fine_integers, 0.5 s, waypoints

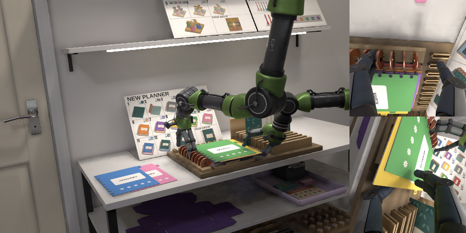R 402 145 838, 69 48 -54, 45 31 84, 24, tips 0 -20 145, 12 21 147, -12 21 146. L 569 348 838, 4 -1 -100, 100 -8 4, 126, tips 0 72 145, 12 -72 147, -12 -72 147. Base. Camera -795 1016 1295, 89 -41 -21, -43 -90 -8
40182,14523,83849,11252,21508,11711,2440,0,-2020,14494,1152,2128,14661,-1151,2131,14633,56912,34817,83838,22805,21113,314,12610,0,7248,14536,1152,-7162,14691,-1151,-7188,14653,0,0,0

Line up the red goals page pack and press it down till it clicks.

34993,13930,84292,11338,21638,11543,2646,0,-2227,14500,1151,2137,14656,-1152,2140,14628,56909,34776,83861,22811,21114,320,12610,0,7242,14542,1152,-7080,14701,-1152,-7135,14676,0,-7,-2
